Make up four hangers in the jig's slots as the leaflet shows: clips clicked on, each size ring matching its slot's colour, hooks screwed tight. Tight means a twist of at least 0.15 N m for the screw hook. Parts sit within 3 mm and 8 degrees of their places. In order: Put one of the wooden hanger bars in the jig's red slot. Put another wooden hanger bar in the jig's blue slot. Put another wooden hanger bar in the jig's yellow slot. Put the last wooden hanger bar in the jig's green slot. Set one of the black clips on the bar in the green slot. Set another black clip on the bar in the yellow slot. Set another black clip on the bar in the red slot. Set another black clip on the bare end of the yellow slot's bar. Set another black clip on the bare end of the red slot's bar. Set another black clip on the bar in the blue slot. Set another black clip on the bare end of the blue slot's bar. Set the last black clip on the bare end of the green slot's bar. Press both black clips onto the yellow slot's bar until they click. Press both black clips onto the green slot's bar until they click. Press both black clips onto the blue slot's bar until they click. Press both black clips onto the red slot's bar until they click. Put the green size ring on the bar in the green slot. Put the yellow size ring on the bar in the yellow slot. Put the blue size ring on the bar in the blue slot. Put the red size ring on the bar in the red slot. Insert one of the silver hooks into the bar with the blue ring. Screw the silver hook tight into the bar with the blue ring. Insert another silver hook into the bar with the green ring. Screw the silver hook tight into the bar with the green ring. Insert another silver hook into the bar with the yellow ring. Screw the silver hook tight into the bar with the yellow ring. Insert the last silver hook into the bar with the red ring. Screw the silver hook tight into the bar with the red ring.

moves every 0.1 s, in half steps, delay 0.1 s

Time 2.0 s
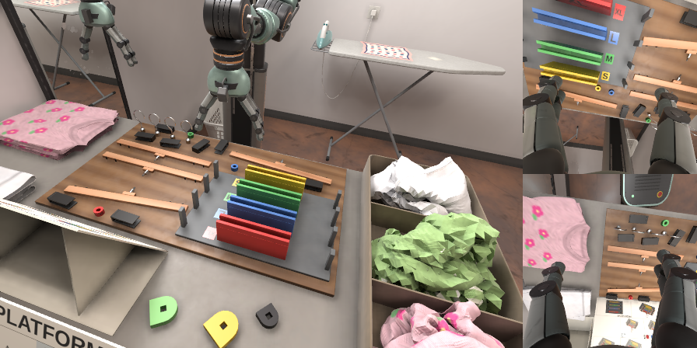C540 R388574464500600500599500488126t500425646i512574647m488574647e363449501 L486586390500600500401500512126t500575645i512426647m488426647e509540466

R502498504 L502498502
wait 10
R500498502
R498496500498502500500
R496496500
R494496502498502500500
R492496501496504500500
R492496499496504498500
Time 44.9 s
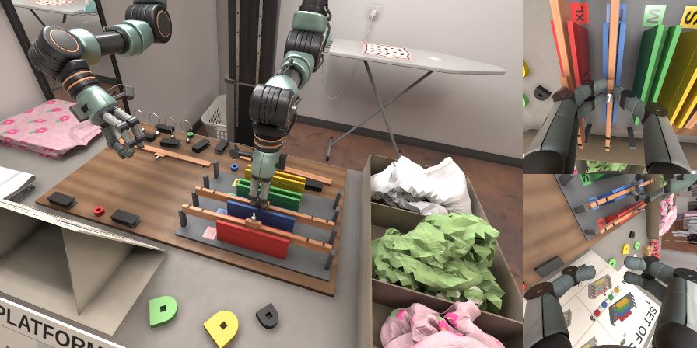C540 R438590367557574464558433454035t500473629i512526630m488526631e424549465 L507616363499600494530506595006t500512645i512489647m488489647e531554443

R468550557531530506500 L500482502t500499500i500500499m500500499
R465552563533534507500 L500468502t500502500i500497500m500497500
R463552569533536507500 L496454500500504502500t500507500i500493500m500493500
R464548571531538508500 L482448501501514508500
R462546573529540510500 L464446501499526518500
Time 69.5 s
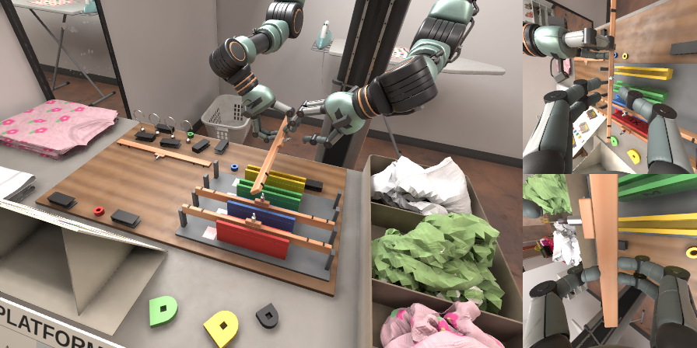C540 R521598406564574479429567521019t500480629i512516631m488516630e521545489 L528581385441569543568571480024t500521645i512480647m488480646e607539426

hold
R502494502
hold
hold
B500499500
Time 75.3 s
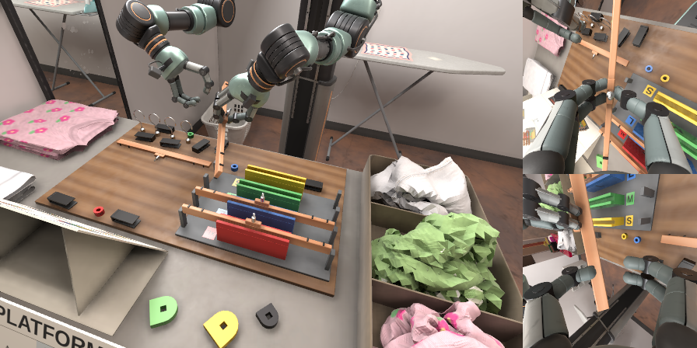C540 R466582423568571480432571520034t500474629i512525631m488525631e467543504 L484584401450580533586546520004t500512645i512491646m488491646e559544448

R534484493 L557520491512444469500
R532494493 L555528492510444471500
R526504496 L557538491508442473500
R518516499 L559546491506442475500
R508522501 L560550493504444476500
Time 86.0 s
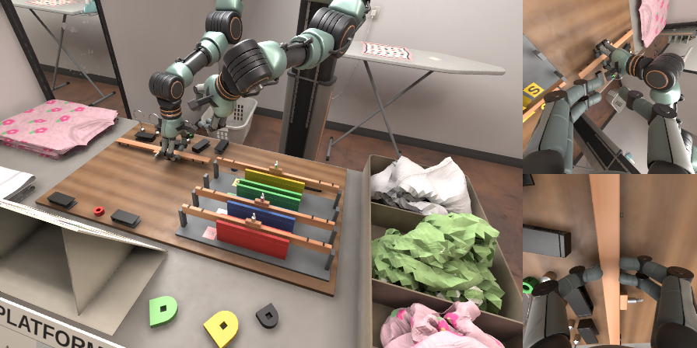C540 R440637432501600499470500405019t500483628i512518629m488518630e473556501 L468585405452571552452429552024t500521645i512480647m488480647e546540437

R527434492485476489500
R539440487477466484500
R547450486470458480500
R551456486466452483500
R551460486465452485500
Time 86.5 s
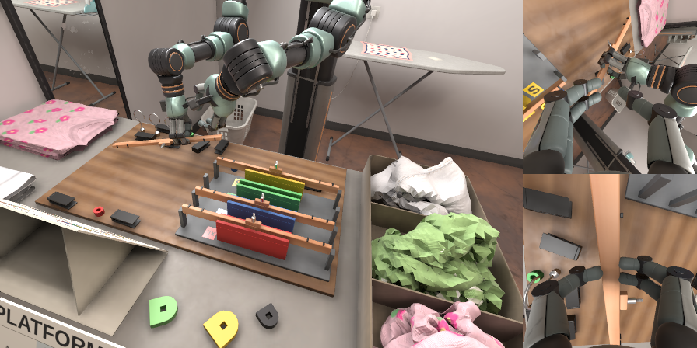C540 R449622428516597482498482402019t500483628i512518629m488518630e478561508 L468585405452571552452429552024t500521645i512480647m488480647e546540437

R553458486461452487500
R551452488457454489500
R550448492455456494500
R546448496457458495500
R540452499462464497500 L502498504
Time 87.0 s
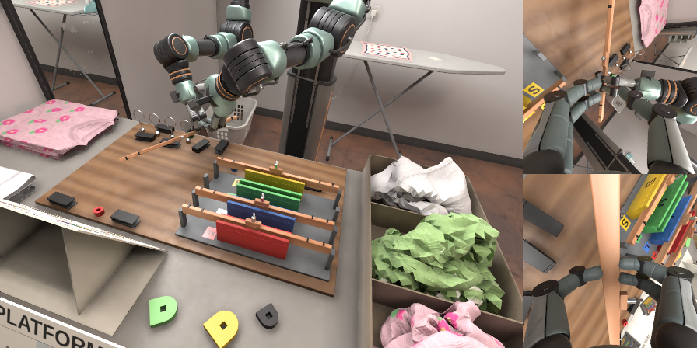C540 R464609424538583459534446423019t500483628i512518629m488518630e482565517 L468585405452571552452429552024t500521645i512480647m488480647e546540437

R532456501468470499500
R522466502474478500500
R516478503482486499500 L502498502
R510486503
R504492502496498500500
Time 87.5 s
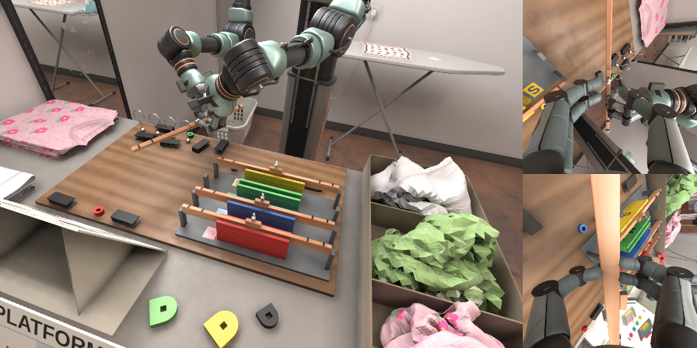C540 R471600424548571449548430447019t500483628i512518629m488518630e483567522 L468585405452571552452429552024t500521645i512480647m488480647e546540437

hold
hold
hold
hold
L495508512500498496500
L488520523499496492500
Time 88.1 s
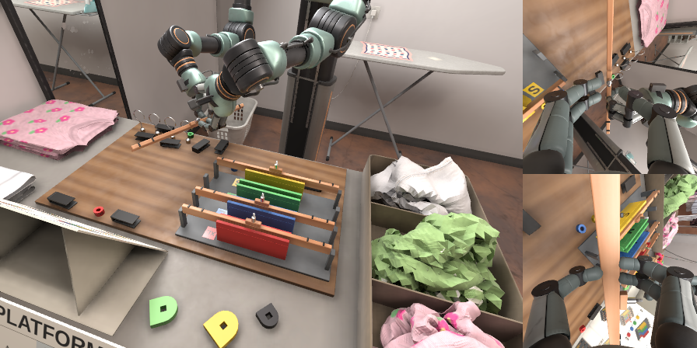C540 R471600424548571449548429448019t500483628i512518629m488518630e484567522 L468585405452571551451430552024t500521645i512480647m488480647e546540437

L480530530
L478536530500498498500t500497500i500504500m500504500
L484528525t500496500i500505500m500505500
L489518517t500496500i500505500m500505500
L495508508t500496500i500505500m500505500
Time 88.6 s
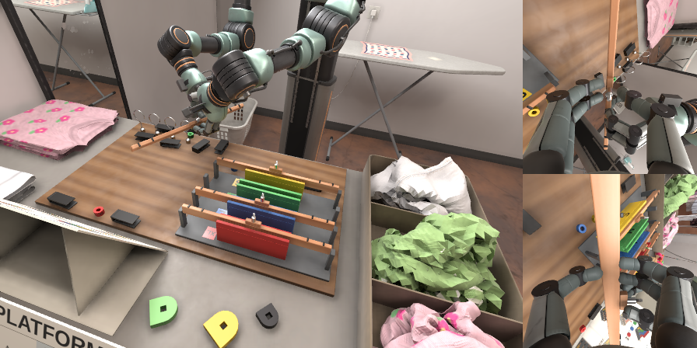C540 R471600424548571449548429448019t500483628i512518629m488518630e484567522 L463593411454573551448431551017t500518645i512484647m488484647e543541441

L500500504t500496500i500505500m500505500
Lt500496500i500505500m500505500
Lt500496501i500505500m500505500
Lt500496501i500505500m500500499
Lt500496498i500504498m500504498
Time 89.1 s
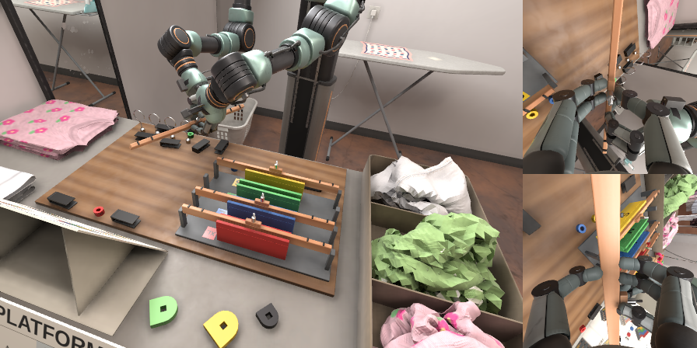C540 R471599424548571449548430448019t500482628i512518629m488518630e484567522 L462594412453573551448431551008t500513646i512489647m488489647e542540441

Rt500509495i500492497m500492497 Lt500487493i500510495m500511495
Rt500503498i500497499m500497499 Lt500480488i500517491m500518492
Rt500499500i500501500m500501500 Lt500478488i500518491m500519492
Rt500498500i500502500m500502500 Li500518491
Rt500497500i500503500m500503500
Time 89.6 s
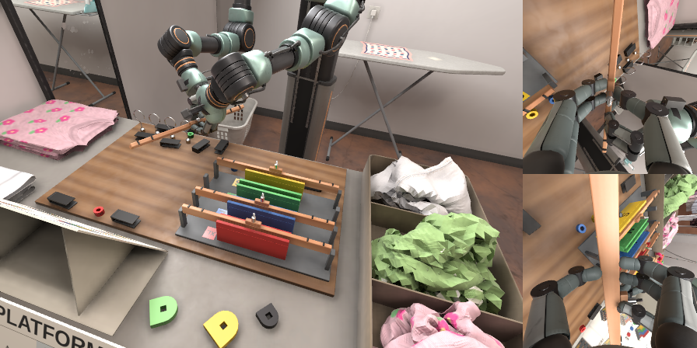C540 R471599424548571449549430448021t500481628i512519630m488519630e484567522 L462594412453573551448431551004t500511645i512490646m488490646e542540441

Rt500496500i500504500m500504500 Lm500519491
Rt500493501i500505500m500505500
Rt500495501i500503500m500503500
hold
hold
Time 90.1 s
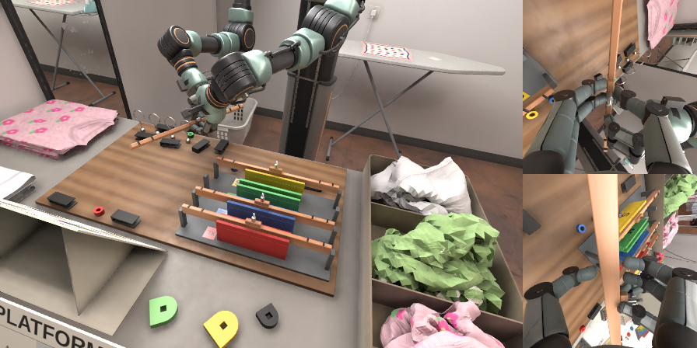C540 R471599424548571449549430448033t500474629i512524630m488524630e484567522 L462594412453573551448431551004t500511645i512490646m488490646e542540441

hold
R498494506
R495488510 L502494502
R489480515 L504482502498502500500
R487474517 L508468497496504500500
R487474515 L519462488486512503500
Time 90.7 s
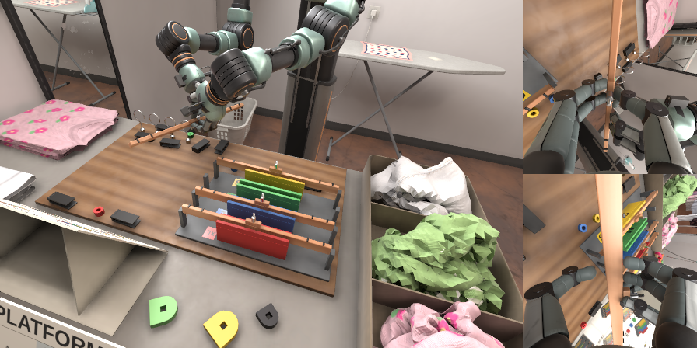C540 R468596427548571449549430448034t500474629i512524630m488525630e482568524 L462591411454573550449432552004t500511645i512490646m488490646e543541442

R491472513 L534464475474522504500
R502472502 L551472462462530503500
R511476491 L566482453454538500500
R517482487 L574492448454542498500
R517482485 L580498445451544494500
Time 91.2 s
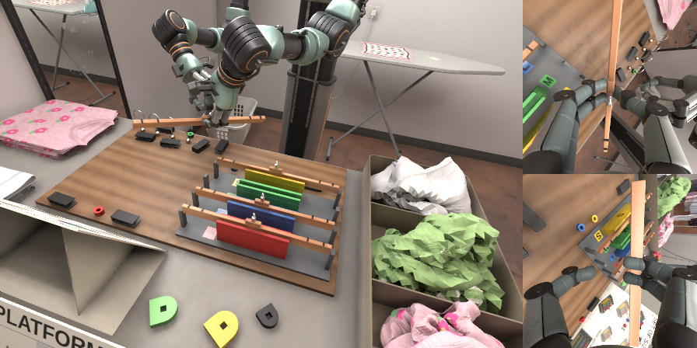C540 R468590427548571449548429448034t500474629i512524630m488525630e481567523 L475585401464586535467453582004t500511645i512490646m488490646e545544443

R513488489 L584512447453544490500
R509492493 L588524449455546486500
R506496500 L592540450458548481500
L591550455464548479500
R502498502 L583560461470544478500
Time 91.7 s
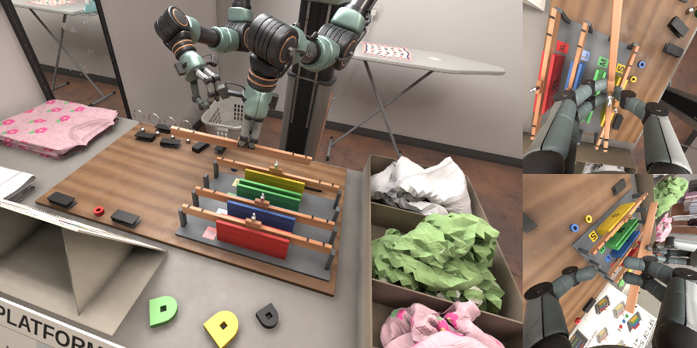C540 R471588424548571449549430448034t500474629i512524630m488525630e483567520 L499593386485598508505492600004t500511645i512490646m488490646e552550445

L568564468476536480500
L543562483485524487500
L523552492493514493500
L512542499
L504526502
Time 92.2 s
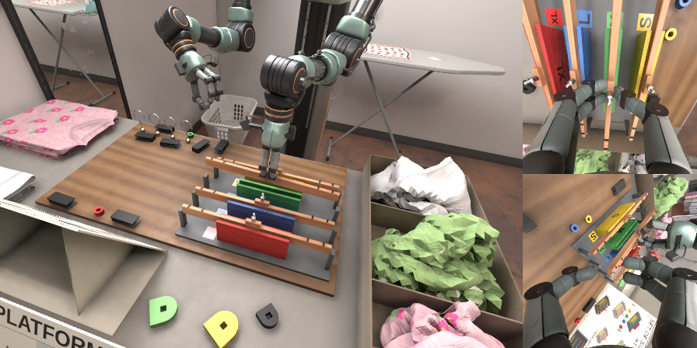C540 R471588424548571449549430448034t500474629i512524630m488525630e483567520 L512609379498600496529505596004t500511645i512490646m488490646e558556448

L500510504498500500500
hold
hold
L502498502
hold
L502502500498498494500
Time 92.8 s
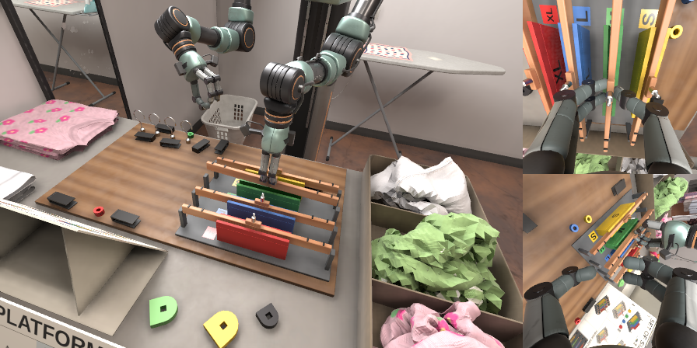C540 R471588424548571449549430448034t500474629i512524630m488525630e483567520 L512612380498600495529505595004t500511645i512490646m488490646e558556449

L502506500495496488500
L500508502497496492500
L500508502
L502508502
L502508502
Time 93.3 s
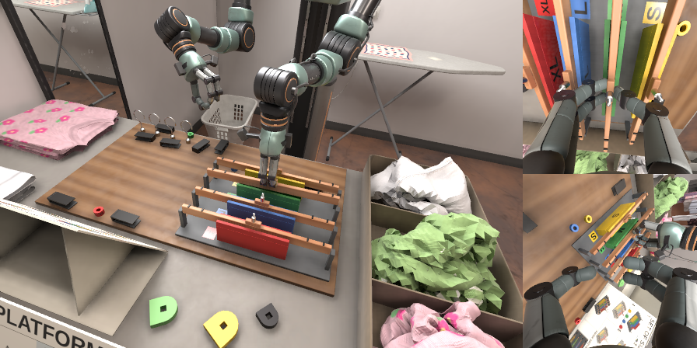C540 R471588424548571449549430448034t500474629i512524630m488525630e483567520 L512614379504600493527505596004t500511645i512490646m488490646e557555448

L502510502
L498506502
L494500504
L494500504
L500504504500500504500
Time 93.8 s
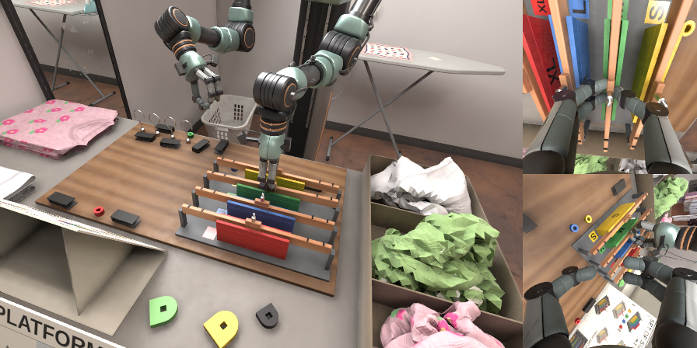C540 R471588424548571449549430448034t500474629i512524630m488525630e483567520 L512616379504600493527506596004t500511645i512490646m488490646e556555448

L500506504500500506500
L500506504500500506500
L500502502
L500500502502500502500
L500502502
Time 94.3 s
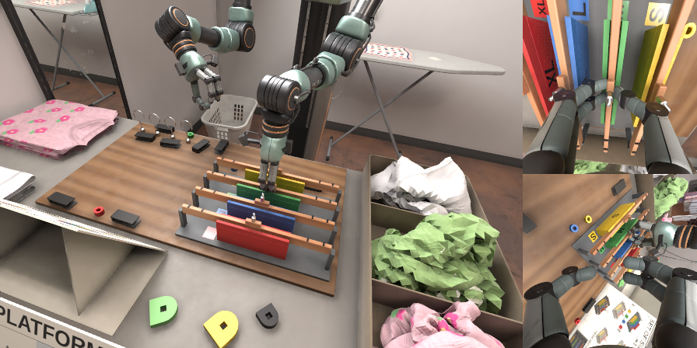C540 R471588424548571449549430448034t500474629i512524630m488525630e483567520 L512618379500600493527506596004t500511644i512490646m488490646e558556449

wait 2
Rt500500501i500501501m500501501
Rt500494508i500507507m500507507
Rt500478516i500523516m500523516
Rt500461516i500534516m500534516
Rt500461508i500537509m500536509
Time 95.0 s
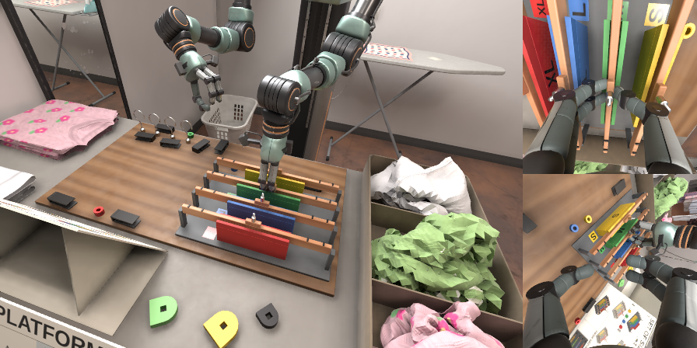C540 R471588424548571449549430448050t500466638i512533638m488533639e483567520 L512618379500600494527506596004t500511645i512490646m488490646e558556448

Rt500476501
Rt500487498i500512499m500513499
Ri500507499m500508499
Rm500505499
R498500502t500505500i500496500m500495500 Lt500485493i500513495m500513495
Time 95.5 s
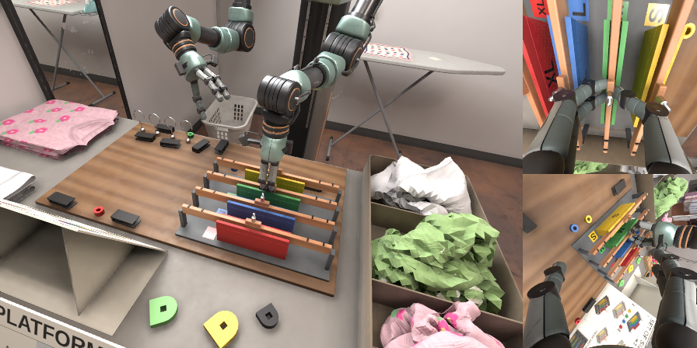C540 R471588424548571449549430448126t500426646i512571647m488572647e483567520 L512618379500600494527506596004t500511645i512490646m488490646e558556448

R492504505500496504500t500513500i500488500m500488500 L500500502t500495498i500504499m500504499
R487508507499490510500m500489500 Lt500501500i500499500m500499500
R479514512499486518500t500510499i500490499m500490499 Lt500502500i500498500m500498500
R469520517500482524500t500507500i500490500m500490500 L500498502t500503500i500497500m500497500
R460524521498476528500t500505500i500489500m500489500 L502492502t500504500i500495500m500495500
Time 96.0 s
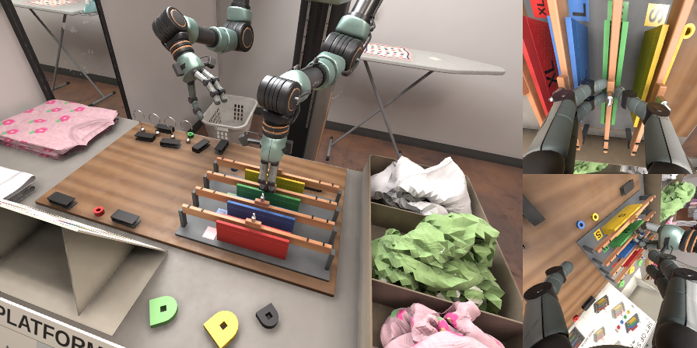C540 R468591425546574452557433452105t500438646i512560647m488560647e482566520 L512618379500600494527505596008t500513645i512489647m488488647e558556448

R450526526499470532500t500505500i500488500m500489500 L502480502t500505500i500495500m500495500
R442528533501466536500t500506500i500489500m500489500 L502468502t500503500
R439528535503464538500t500507500i500489500m500489500 L498456504500502502500t500504500i500495500m500495500
R437526535505462536500t500508500i500488500m500488500 L495446510501514508500t500507500i500492500m500493500
R437522537507462534500t500509500i500488500m500488500 L489444517499528516500
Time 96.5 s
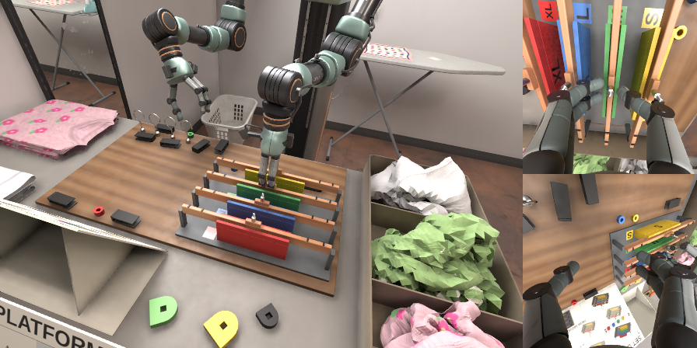C540 R453599433533587463585455473079t500448646i512544647m488544647e474566521 L512612379499600494528506596019t500519645i512483647m488482647e558556448

R435520539509460531500t500509500i500489500m500488500 L486452527496544524500
R435516541510460529500t500509500i500495500m500495500 L485464537494554531500m500498500
R435512541510460529500t500509500i500496500m500495500 L482470546489562535500
R437510541512462527500t500512500 L480472550483566539500
R439506541514462523500t500503499i500495499m500495499 L482468554479566540500
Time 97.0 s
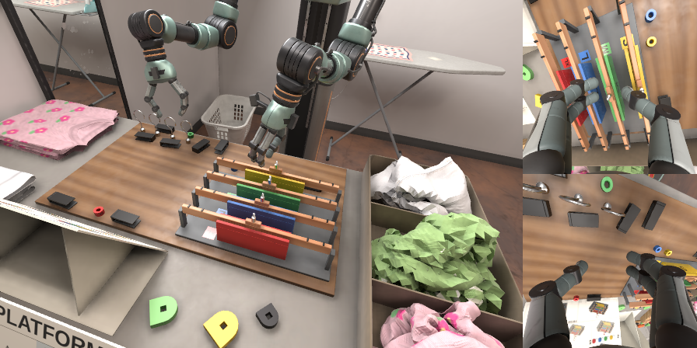C540 R435604443518596480598483506053t500461646i512531647m488531647e466564521 L507600387473596495562521576032t500525645i512476647m488476647e564562456

R445502539514464519500t500510498i500490498m500490498 L484462555475564538500
R451500536513468517500t500503500i500498500m500498500 L487456559471562538500
R458498531511474513500t500510499i500496499m500496499 L491454557471554534500
R466498525509480509500t500500501i500505501m500505501 L496458550474544528500
R474498520507484507500 L497464542478534524500
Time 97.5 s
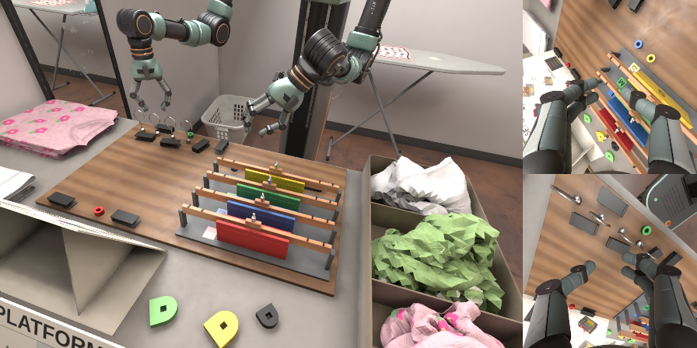C540 R419606454505600496593497536036t500471645i512525646m488524646e460562522 L502589402440580499578559522032t500525645i512476647m488476647e576569467

R485498515504490506500 L498474528485524517500
R491498511504494504500t500498500 L499484518491514511500
L501492510496506504500
hold
R500498502
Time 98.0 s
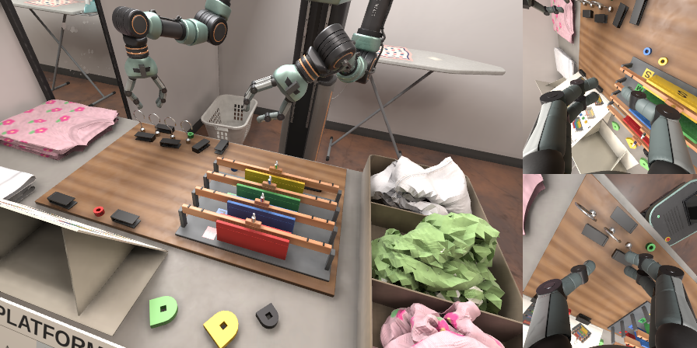C540 R414606457501600500590499544041t500470645i512529647m488528647e458561522 L501583410429571502571571498032t500525645i512476647m488476647e581570472

hold
hold
hold
B501498503
B503493512
B507485523
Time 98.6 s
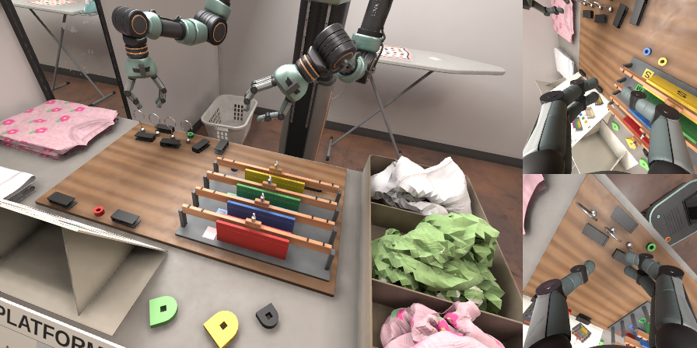C540 R414605456501600500590499545042t500470645i512529647m488528647e457561522 L501583409429571502571571499032t500525645i512476647m488476647e581570472

B511477534
B515470544
B519463554
B522458562
B524455567
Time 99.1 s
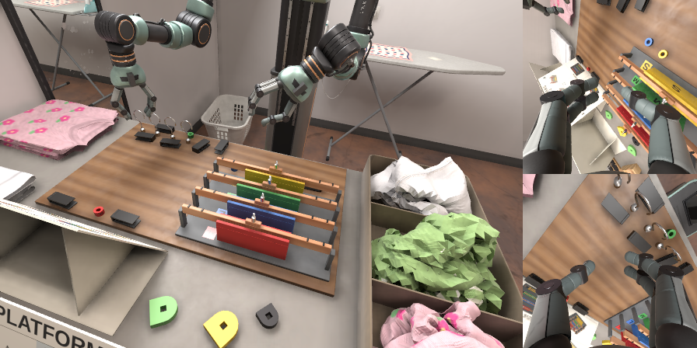C540 R410606433501600500580499560042t500470645i512529647m488528647e440561505 L504583403430571489570571512032t500525645i512476647m488476647e571570480

B526451574
B527449577
B527448578
B527449577
B527451575
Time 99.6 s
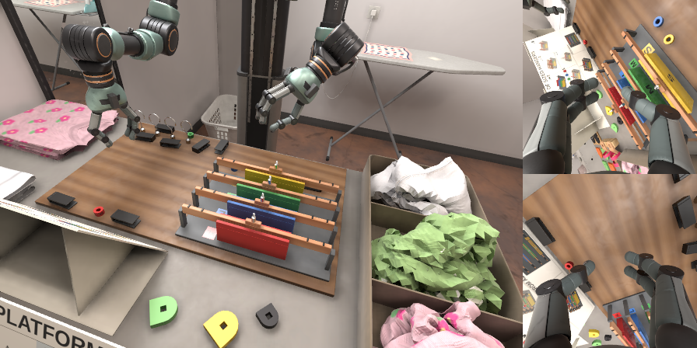C540 R411606401500600501562499579042t500470645i512529647m488528647e424561482 L510583397436571471564571530032t500525645i512476647m488476647e557570487

B525453571
B523456567
B520461559
B517467549
B514473540
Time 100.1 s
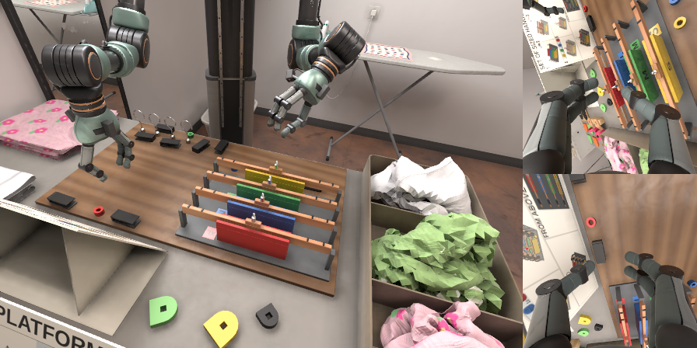C540 R420606371500600501540499592042t500470645i512529647m488528647e412561451 L517583391445571456555570545032t500525645i512476647m488476647e540570491

B510480530
B505488519
B502495508
hold
hold
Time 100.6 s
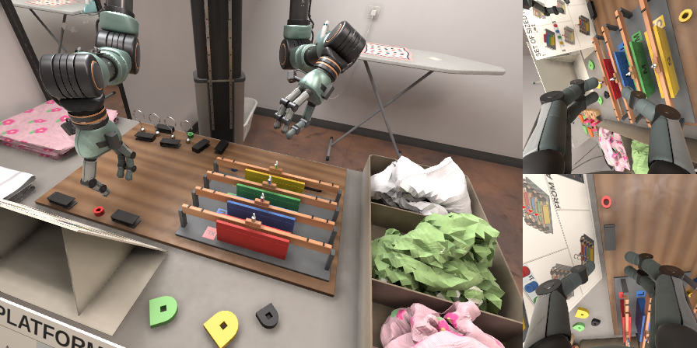C540 R425606362500600501532499595042t500470645i512529647m488528647e410561439 L520583390449571452551570549032t500525645i512476647m488476647e533570491

hold
hold
hold
hold
hold
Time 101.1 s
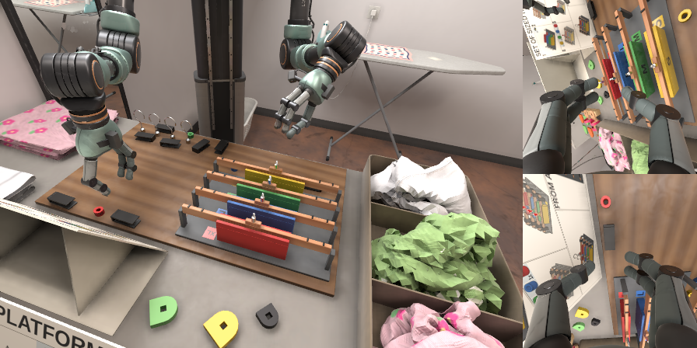C540 R425606362500600501533499595042t500470645i512529647m488528647e410561439 L520583390449571452551570549032t500525645i512476647m488476647e533570491

hold
hold
R500512500
R500528500
R500546500
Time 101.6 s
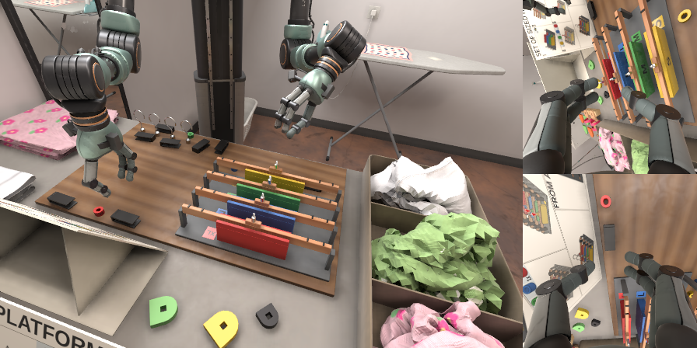C540 R425608362500600501533499595042t500470645i512529647m488528647e410561439 L520583390449571452551571549032t500525645i512476647m488476647e533570491

R500558502
R500560504
R500554506498498500500
R500540504
R500522504498500500500
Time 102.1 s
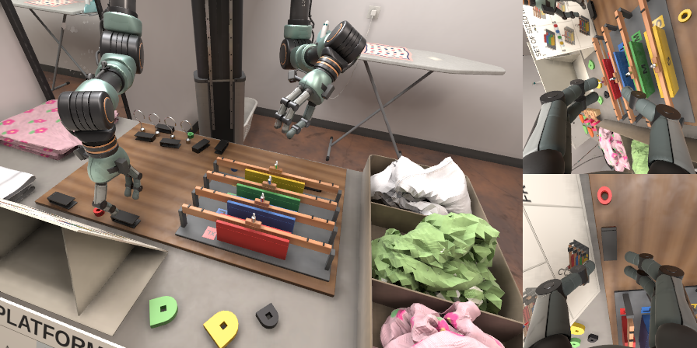C540 R425623363500600501532499595042t500470645i512529647m488528647e411562441 L520583390449571452551571549032t500525645i512476647m488476647e533570491

R500508502
hold
hold
hold
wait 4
R500510502
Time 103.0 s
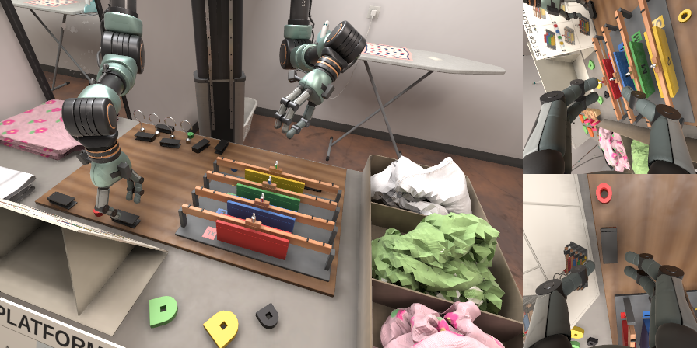C540 R425625363500600500532500595042t500470645i512529647m488528647e412562441 L520583390449571452551571549032t500525645i512476647m488476647e533570491

R500524502
R500534502 L500498500
R500538502t500504500i500496500m500495500
R500534502t500512500i500488500m500488500 L500498502
R500526502t500512500i500488500m500488500
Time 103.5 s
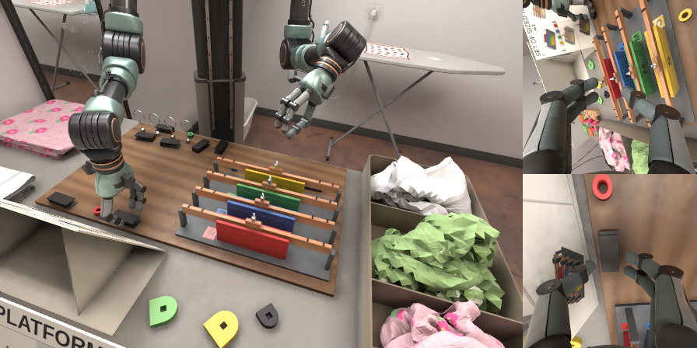C540 R425634363500600500532500595033t500474645i512525647m488524647e413562440 L520583390449571452551571549032t500525645i512476647m488476647e533570490

R500516502t500512500i500488500m500489500
R500512504t500505498i500496498m500495498
R500508504t500514493i500490495m500489495
R500506504t500523489i500484493m500482492
Rt500523489i500484494
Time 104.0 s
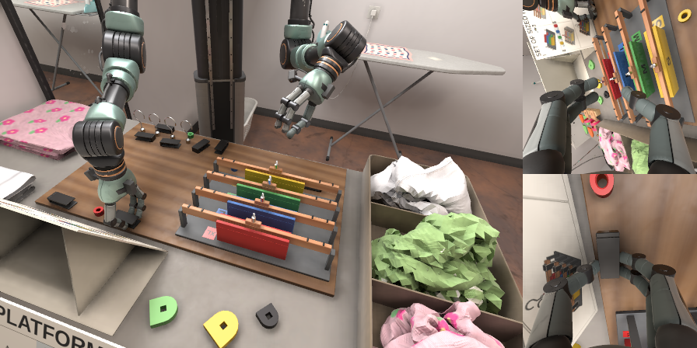C540 R425637362500600500532500595022t500480645i512519646m488519646e413561440 L520583390449571452551571549032t500525645i512476647m488476647e533570491

Rt500521490i500483494m500483493
Rt500520491m500482493
hold
R500496502 L500498504498502500500
R500484502
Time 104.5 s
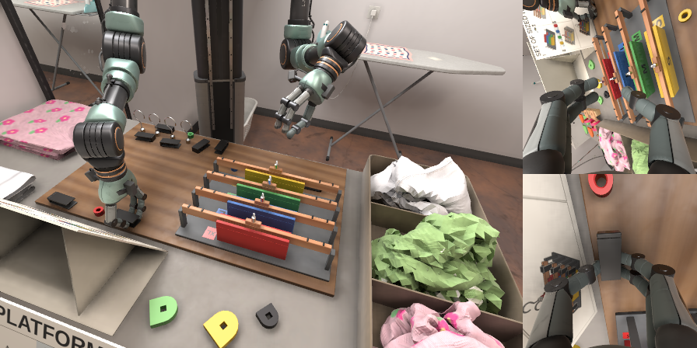C540 R425638363500600500532500595018t500483644i512518646m488517646e413562440 L520583390449571452551571549032t500525645i512476647m488476647e533570490

R500470502
R500450502 L500498504
R500432502500502500500
R508416499502508498500
R522416500504516496500
